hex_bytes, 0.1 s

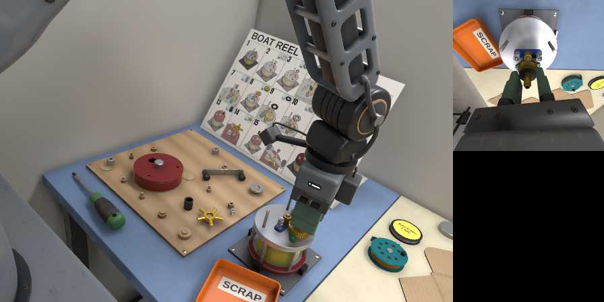R 180 348 408, 0 100 0, 52 0 85, 28. Base. Camera 455, 8 52 85, 99 -15 0

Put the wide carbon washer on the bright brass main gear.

801800820800800800BC0800800800
